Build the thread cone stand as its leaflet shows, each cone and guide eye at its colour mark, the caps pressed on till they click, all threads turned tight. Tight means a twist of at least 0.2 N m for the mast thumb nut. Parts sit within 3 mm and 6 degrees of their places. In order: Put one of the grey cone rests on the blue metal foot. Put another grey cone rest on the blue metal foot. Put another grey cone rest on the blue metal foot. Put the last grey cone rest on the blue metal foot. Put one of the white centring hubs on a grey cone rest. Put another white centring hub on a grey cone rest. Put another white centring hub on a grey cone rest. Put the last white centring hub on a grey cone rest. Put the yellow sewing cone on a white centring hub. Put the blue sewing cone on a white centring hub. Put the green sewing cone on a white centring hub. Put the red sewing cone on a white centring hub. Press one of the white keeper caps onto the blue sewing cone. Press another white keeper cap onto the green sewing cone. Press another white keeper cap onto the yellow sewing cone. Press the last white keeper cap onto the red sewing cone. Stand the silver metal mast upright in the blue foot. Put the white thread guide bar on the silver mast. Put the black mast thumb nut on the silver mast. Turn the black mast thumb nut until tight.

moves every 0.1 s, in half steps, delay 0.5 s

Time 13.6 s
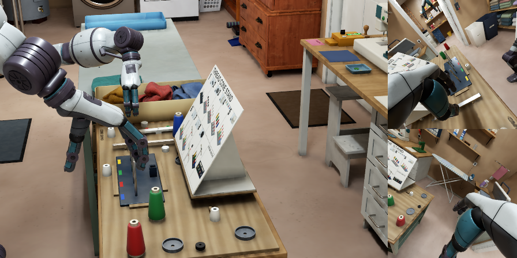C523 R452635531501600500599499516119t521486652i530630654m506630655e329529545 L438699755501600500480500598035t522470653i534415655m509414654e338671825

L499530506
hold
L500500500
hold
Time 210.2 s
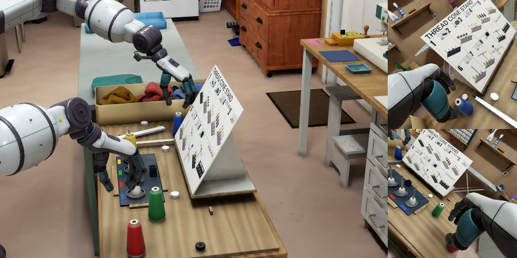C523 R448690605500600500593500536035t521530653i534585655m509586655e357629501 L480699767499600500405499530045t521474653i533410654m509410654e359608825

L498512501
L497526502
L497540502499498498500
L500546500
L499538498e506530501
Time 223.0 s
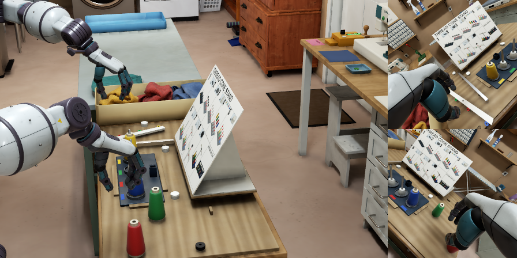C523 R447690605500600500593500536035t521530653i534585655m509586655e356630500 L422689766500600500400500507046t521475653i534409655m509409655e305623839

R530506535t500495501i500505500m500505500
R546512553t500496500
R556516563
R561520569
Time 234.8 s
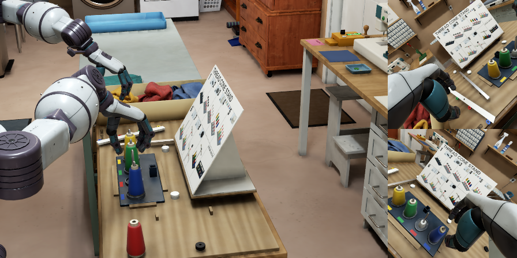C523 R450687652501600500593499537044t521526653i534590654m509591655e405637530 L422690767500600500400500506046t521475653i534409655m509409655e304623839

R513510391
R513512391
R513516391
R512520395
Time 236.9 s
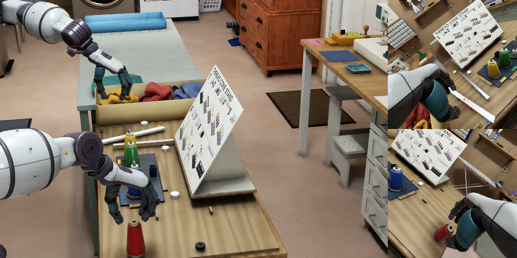C523 R456704586500600500593500536044t521526653i534590654m509591655e349629499 L422690767500600501400500506046t521475653i534409655m509409655e304623839

Rt500502501i500499501m500498500
Rt500505501i500496501m500495500
Rt500505500i500495500m500495500
Rt500506500i500493500m500494500
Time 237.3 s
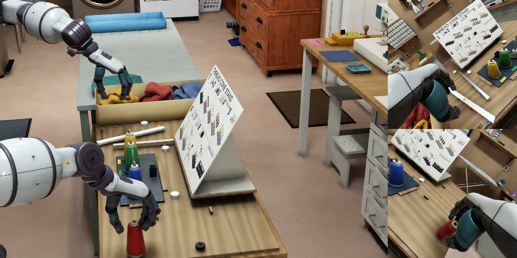C523 R456710586500600500593500536044t521526653i534590654m509591655e350630499 L422690767500600501400500506046t521475653i534409655m509409655e304623839

Rt500505500i500493500m500494500
Rt500504500i500494500m500494500
Rt500499500m500499500
Rt501507498i499496498m500497498
Rt501514496i499494498m499495497
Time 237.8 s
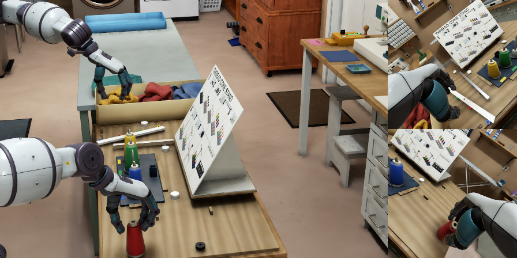C523 R456710586500600500593500536037t521529654i534587655m509587655e350630499 L422690767500600501400500506046t521475653i534409655m509409655e304623839

Rt502520495i498492498m499492497
hold
Ri498490498
Ri499490497m500492497
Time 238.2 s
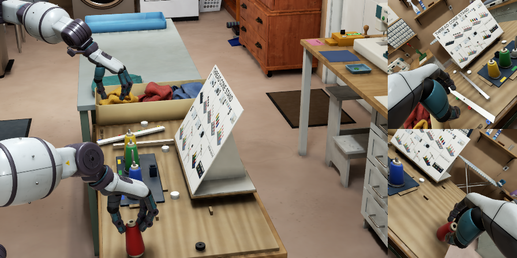C523 R456710586500600500593500536030t521531654i534581655m509582655e350630499 L422690767500600501400500506046t521475653i534409655m509409655e304623839

hold
hold
R500478503
R500454510
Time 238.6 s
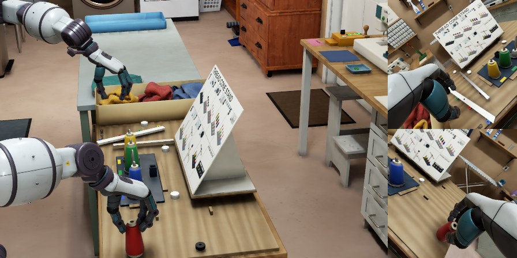C523 R456710586500600500593500536027t521534653i534581655m508582654e350630499 L422690767500600501400500506046t521475653i534409655m509409655e304623839

R497434532
R494430558
R493432579e548502513
R492438590e564498521
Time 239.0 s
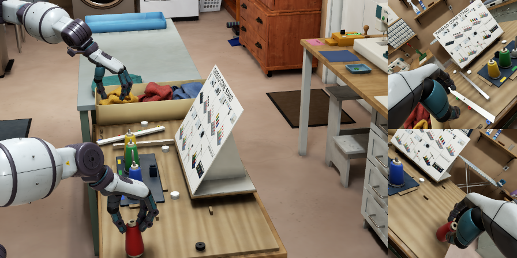C523 R456710586500600500593500536027t521534653i534581655m509582654e350630499 L422690767500600501400500506046t521475653i534409655m509409655e304623839

R494444596
R492450597
R491454599
R490458601501498502500
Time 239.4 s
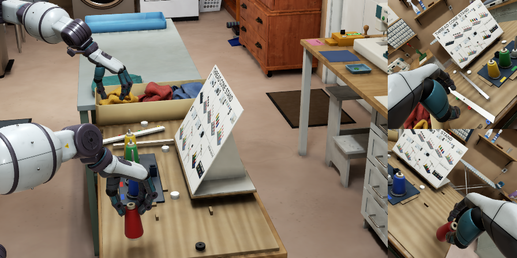C523 R455698592500600500593500536027t521534653i534581655m509582654e352630499 L421690767500600501400500506046t521475653i534409655m509409655e304623839

R492460603
R490462604e596496557
R490464604e596492565
R490468604e596494575
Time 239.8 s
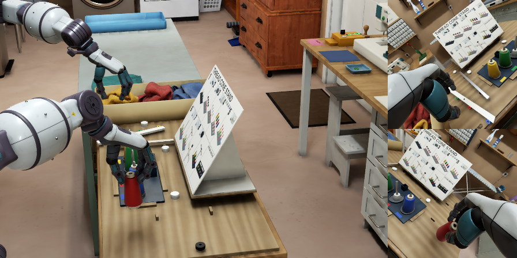C523 R454686612500600500593500536027t521534653i534581655m509582654e367630504 L422690767500600501400500506046t521475653i534409655m509409655e304623839

R491470606e595494583
R491474606e590490587
R490482607e588492596
R488490605e581496597
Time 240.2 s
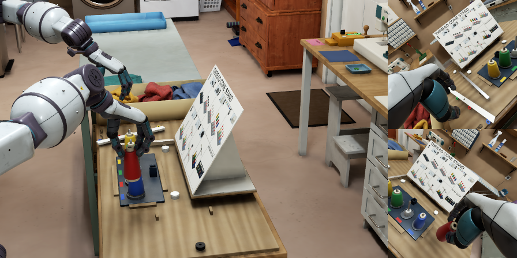C523 R452677633500600500593500537027t521534653i534581655m509582654e387631515 L422690767500600501400500506046t521475653i534409655m509409655e304623839

R491500593e565502586
R493512572e546506566
R495522542
R498524517
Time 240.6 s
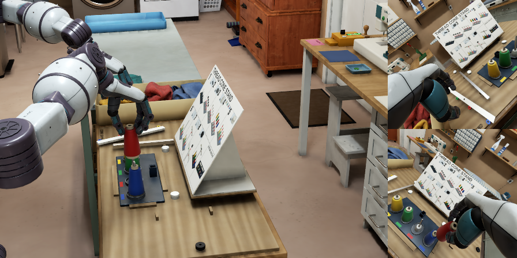C523 R450671656500600500593500536027t521534653i534581655m509582654e407629532 L422690767500600501400500506046t521475653i534409655m509409655e304623839

R500514503
hold
hold
hold
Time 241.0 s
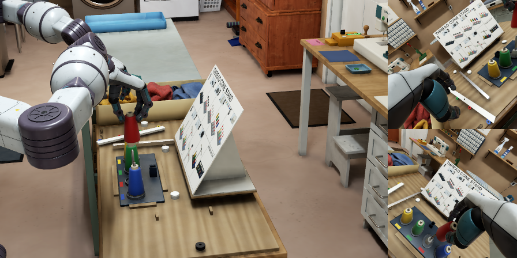C523 R448671675500600500593500537027t521534653i534581655m509582654e421629550 L422690768500600501400500506046t521475653i534409655m509409655e304623839

hold
hold
hold
R502500499498500501500
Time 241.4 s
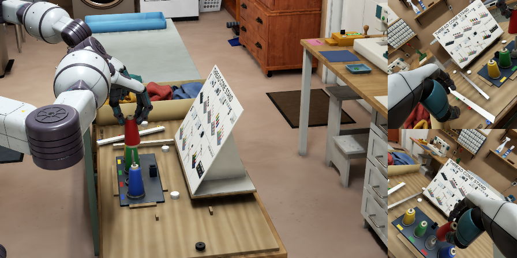C523 R448674678500600500593500537027t521534653i534581655m509582654e422631552 L422690767500600501400500506046t521475653i534409655m509409655e304623839

R502502499498500504500
R502508499498500504500
R500514500
R500518500
R500520500
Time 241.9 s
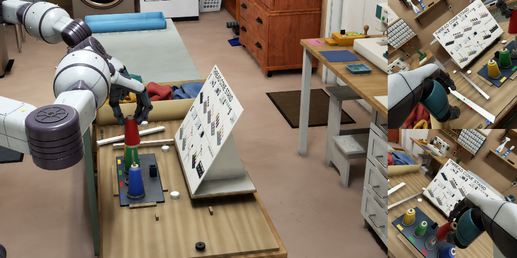C523 R448674678500600500593500537027t521534653i534581655m509582654e422631552 L422690767500600501400500506046t521475653i534409655m509409655e304623839

R500518500
R500516500
hold
hold
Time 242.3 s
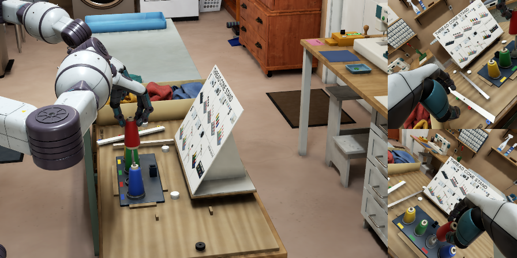C523 R448676677498600499593503537027t521534653i534581655m509582654e423632552 L422690767500600501400500506046t521475653i534409655m509409655e304623839

R500500500
hold
R500504500
R498516501
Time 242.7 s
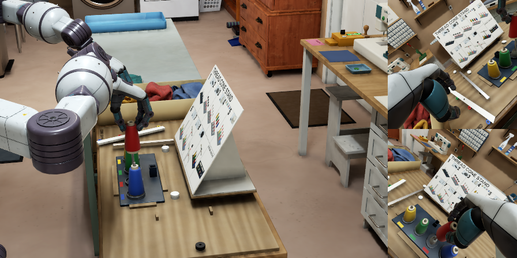C523 R448680677498600499593502537027t521534653i534581655m509582654e422634552 L422690767500600501400500506046t521475653i534409655m509409655e304623839

R498534501e498512501
R498554501e497522500
R500570500e495532497
R499578498
R500572500
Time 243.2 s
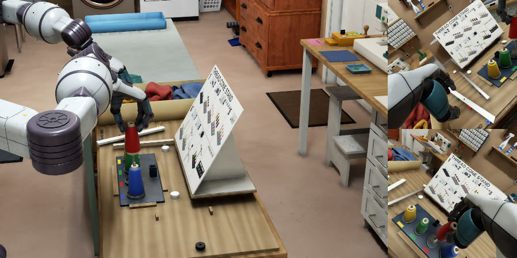C523 R448680677498600499593502537027t521534653i534581655m509582654e422635552 L422690767500600501400500506046t521475653i534409655m509409655e304623839

R500562500t501517496i498490497
R500548500
R500532500
R499522498e498506497
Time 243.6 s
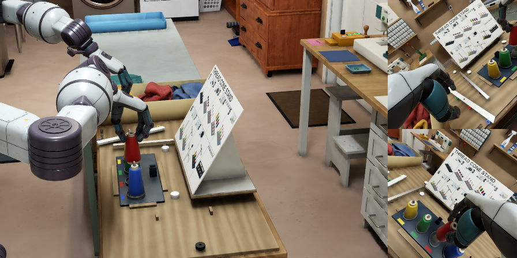C523 R448691678497600499593503537027t521534653i534581655m509582654e422639552 L422690767500600501400500506046t521475653i534409655m509409655e304623839

R500510500
Rt502513497i499492498m500494498
Rt500504499i500497499m500498499
Rt500499500i500501500m500501500
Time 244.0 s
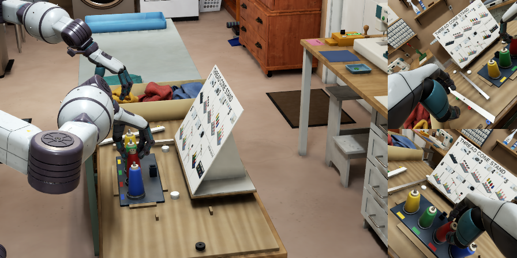C523 R448704678498600499593503537027t521534653i534580655m509582654e420647552 L422690767500600501400500506046t521475653i534409655m509409655e304623839

hold
Rt500499500i500501500m500501500
Ri500501500m500501500
Rt500497500i500503500m500503500
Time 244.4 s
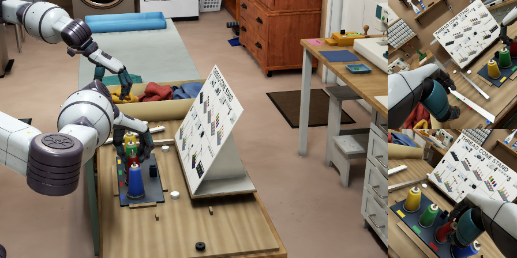C523 R448707678498600499593502537028t520533653i534581655m509582654e420648552 L422690767500600501400500506046t521475653i534409655m509409655e304623839

Rt501494500i499508500m500507500
Rt501494500m500507500
Rt501497500i499504500m500503500
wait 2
R500470500t500501500i500499500m500501500
R502440499t500505500i500497500m500499500
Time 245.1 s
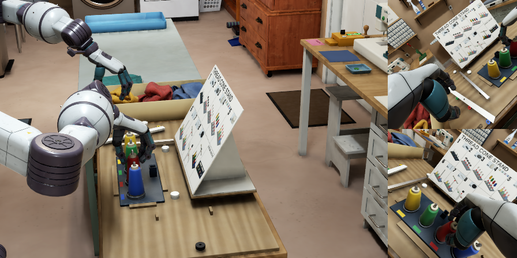C523 R448707678498600499593502537039t521528653i534587655m509588654e420648552 L422690767500600501400500506046t521475653i534409655m509409655e304623839

R503424498500506500500t500502500i500498500e508460504
R508434497498514501500t500502500e513462510
R517458492498526501500t500499500m500499500e514476517
R527486486497534500500e513494520
R532502483499538498500e510502520
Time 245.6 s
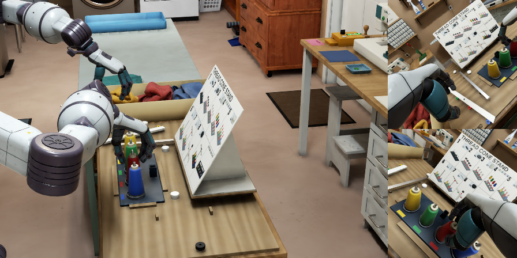C523 R448705678498600499593503537042t521527653i533589655m509589654e420647552 L422690767500600501400500506046t521475653i534409655m509409655e304623839

R532508483499538498500e512506521
R529512482499540498500e513508526
R529514482497540500500
R530514484497538500500
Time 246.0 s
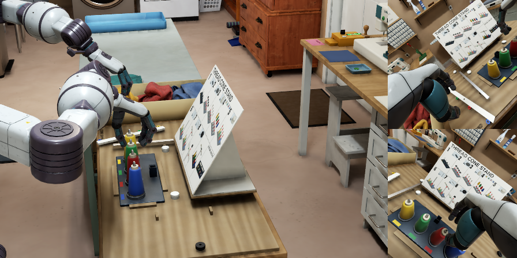C523 R450692677497600500596503527038t521529653i533587655m509588654e422640553 L421690767500600501400500506046t521475653i534409655m509409655e304623839

R532516485499538498500
R530518484498540497500
R528520483497540500500e511512524
R528522483497538500500e513500526
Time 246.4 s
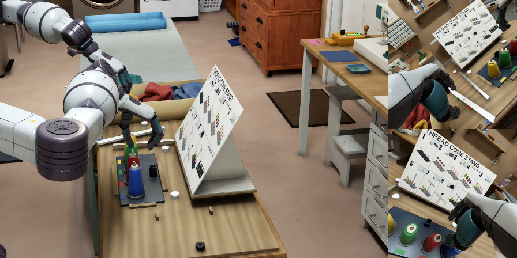C523 R456693673498600500600502499039t521529653i533587655m509588654e425641557 L422690767500600501400500506046t521475653i534409655m509409655e304623839

R528520483499538498500e515476526
R527520486499538498500e518456526
R526520485497538500500e519452531
R526522485497538500500e517452532
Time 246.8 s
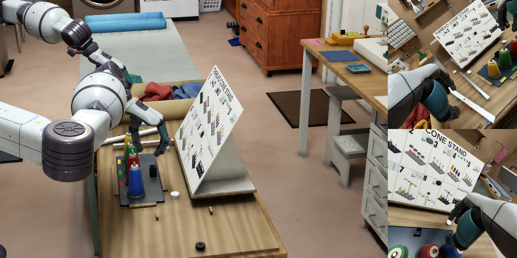C523 R463696669498600500596502470039t521529653i533587655m509588654e427645562 L422690767500600501400500506046t521475653i534409655m509409655e304623839

R525524486499538498500e517452535
R525522486499540498500e517452538
R523524487500540500500e515458539
R523524487500538500500e514458540
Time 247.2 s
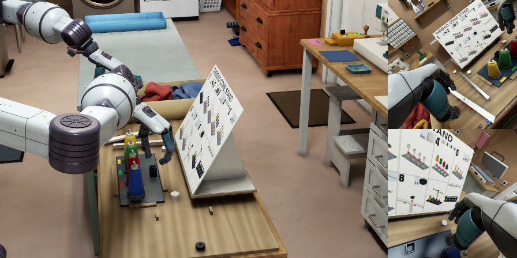C523 R468701666498600501583502445039t521529653i533587655m509588654e430641567 L422690767500600501400500506046t521475653i534409655m509409655e304623839

R523526487497538500500e512464539
R520528487497538500500e511490537
R517530492500538500500e509512531
R514532492500538500500e508512529
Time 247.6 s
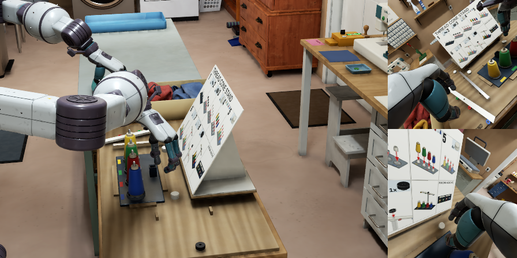C523 R474706663499600500564501423039t521529653i533587655m509588654e433631574 L422690767500600501400500506046t521475653i534409655m509409655e304623839

R511532494500536500500e509502534
R506530495499528498500e506504523
R502526499499518498500e505514519
R500516500500510500500
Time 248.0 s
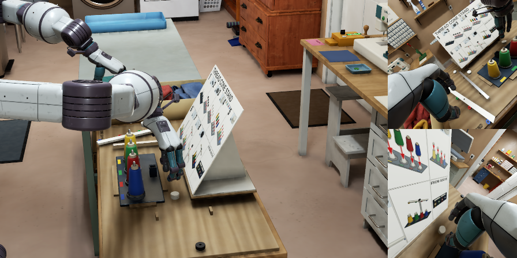C523 R478711660499600500540500408039t521529653i533587655m509588654e436625582 L422690767500600501400500506046t521475653i534409655m509409655e304623839

hold
hold
hold
hold
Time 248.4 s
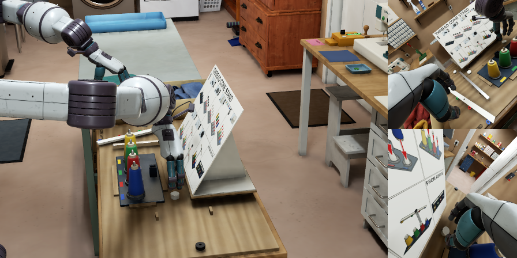C523 R481718659500600500515500401039t521529653i533587655m509588654e437627587 L422690767500600501400500506046t521475653i534409655m509409655e304623839

R502506499
R503514498500498500500
R503524498
R503530498
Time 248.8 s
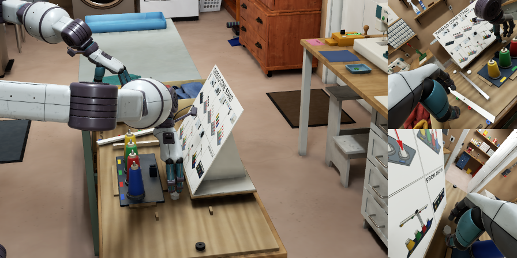C523 R481720659500600500511500401039t521529653i533587655m509588654e437628588 L422690767500600501400500506046t521475653i534409655m509409655e304623839

R502528499499500498500
R500520500
R500510500
R499506498
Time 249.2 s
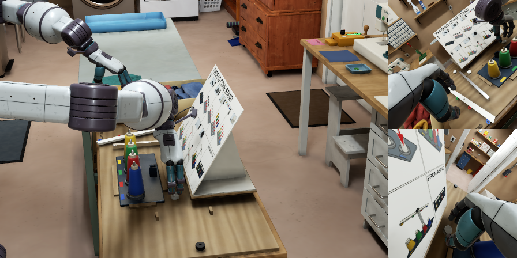C523 R481722658500600500512500401039t521529653i533587655m509588654e437629588 L422690767500600501400500506046t521475653i534409655m509409655e304623839

hold
R500504500
Rt500503500i500496500m500497500
Rt500504500i500494500m500496500
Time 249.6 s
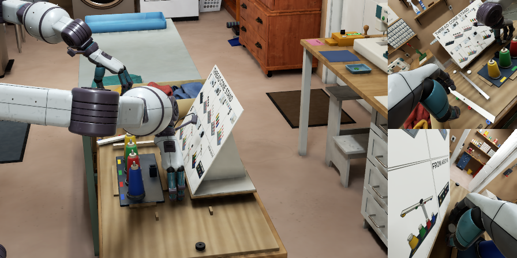C523 R481727658500600500512500401039t521529653i533587655m509588654e437632589 L422690767500600501400500506046t521475653i534409655m509409655e304623839

Rt500504500m500496500
Rt500504500i500494499m500496500
R500502500t500504500i500494499m500496500
Ri500495500m500496500
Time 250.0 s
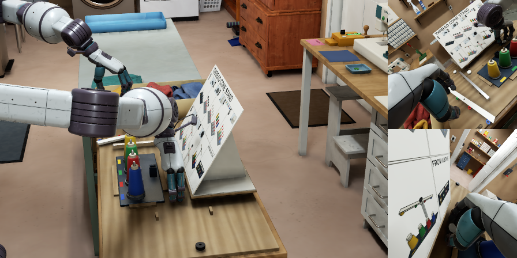C523 R481728658500600500512500401039t521529653i533587655m509588654e437633589 L422690767500600501400500506046t521475653i534409655m509409655e304623839

Rt500504500i500496500m500496500
Rt500504500i500496500m500496500
Rt500505500i500495500m500496500
Rt500503500m500496500
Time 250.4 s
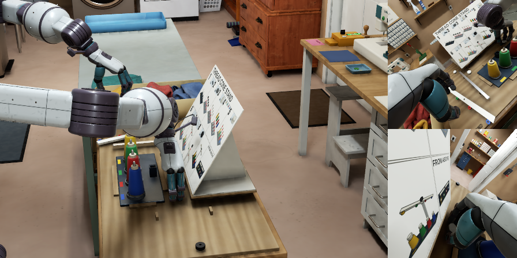C523 R481728658500600500512500401028t521533653i533580654m509583654e437633589 L422690767500600501400500506046t521475653i534409655m509409655e304623839

Ri501500500m501500500
Rt500508498i500498499m500499499
Rt501513496i499496498m500497498
Rt501517495i498493497m499494497
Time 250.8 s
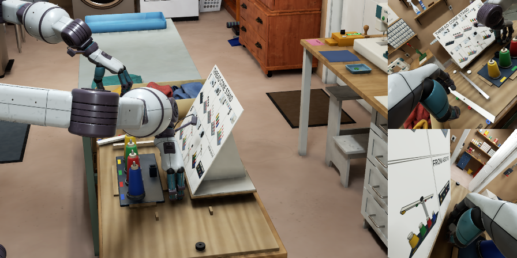C523 R481728658500600500512500401021t521535654i533575654m509578654e437633589 L422690767500600501400500506046t521475653i534409655m509409655e304623839

Rt502515496
R500502500i499493498m500493498
hold
R500504500
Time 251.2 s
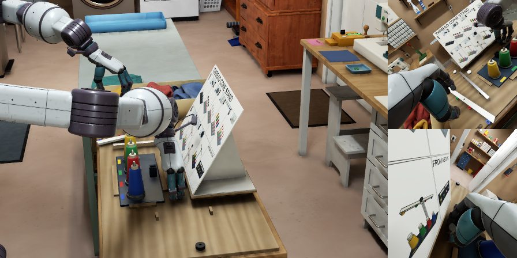C523 R481728658500600500512500401019t521536654i534574655m509578654e437633589 L422690767500600501400500506046t521475653i534409655m509409655e304623839

hold
hold
R500494500
R500486500
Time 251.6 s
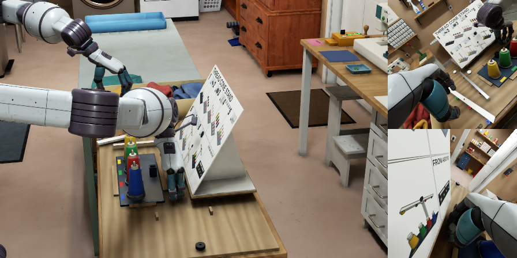C523 R481728658500600500512500401017t521538653i534574654m509577654e437633589 L422690767500600501400500506046t521475653i534409655m509409655e304623839

R500468500500494500500
R497452500500486500500
R490440500500476500500e496454478
R482438499500468500500
R472438499500464503500
